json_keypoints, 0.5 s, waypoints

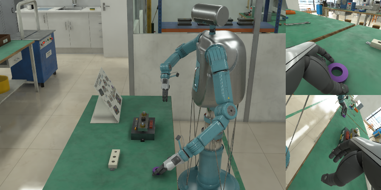R 320 -119 103, 0 2 -100, 14 99 2, 44, tips 15 17 125, 24 76 126, 7 77 126. L 359 610 13, 60 -34 -72, -50 -87 -1, 46, tips 16 -5 124, 15 -89 126, 7 -43 74. Base. Camera 349 1991 983, 6 -93 -38, -100 -6 -1
{"right": {"points": [319.5, -121.8, 223.2, 315.5, -150.8, 102.5, 324.3, -87.2, 104.0], "thumb": [15.3, 17.3, 124.6], "index": [24.3, 76.3, 125.6], "middle": [6.5, 76.9, 125.9]}, "left": {"points": [287.2, 651.1, 99.8, 342.8, 581.4, 13.0, 375.9, 638.7, 13.4], "thumb": [15.9, -5.0, 124.2], "index": [15.3, -88.9, 125.6], "middle": [6.6, -43.4, 73.6]}, "base": [0.0, 0.0, 0.000]}

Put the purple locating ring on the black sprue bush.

{"right": {"points": [319.6, -121.6, 223.1, 315.6, -150.8, 102.4, 324.5, -87.0, 103.9], "thumb": [15.4, 17.0, 124.6], "index": [24.2, 76.4, 125.6], "middle": [6.5, 76.9, 125.8]}, "left": {"points": [287.3, 650.9, 99.3, 349.5, 592.7, 12.4, 369.4, 627.2, 12.7], "thumb": [15.3, -17.1, 124.4], "index": [15.4, -77.1, 125.6], "middle": [6.6, -43.5, 73.7]}}
